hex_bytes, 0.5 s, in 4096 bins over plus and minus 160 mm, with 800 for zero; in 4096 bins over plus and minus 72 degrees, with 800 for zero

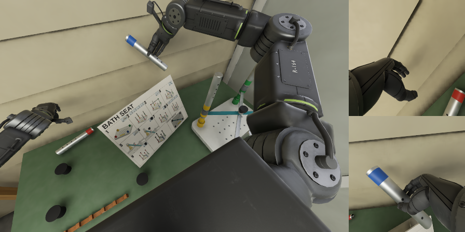R -110 265 524, -60 76 -27, -11 26 96, 24, tips 14 20 104, 18 56 105, 4 56 106, -10 54 101, -23 52 92. L -520 430 296, -37 91 19, 39 34 -86, 45, tips 12 -11 104, 17 -68 105, 4 -68 105, -11 -68 103, -23 -70 92. Base. Camera 652, 0 82 57, 100 0 0

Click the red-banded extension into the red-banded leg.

800800800800800800E2380080080080080080080080080080080080080080080072E960CCD6848B2698720800800800800800800800800800800800800800800800800800800
